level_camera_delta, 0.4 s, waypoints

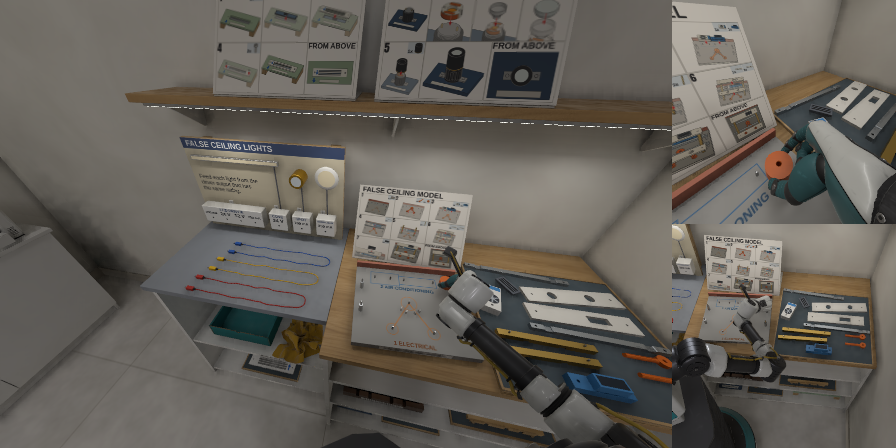R 376 595 483, -20 83 52, 93 0 37, 23, tips 16 20 125, 16 73 126, 6 45 63, -10 43 56, -22 42 50. Base. Camera 1469, 0 59 81, 100 -1 0

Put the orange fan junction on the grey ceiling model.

R405501465500500500485t500516497i502485497m500500500r500500500l501499501 B500500501
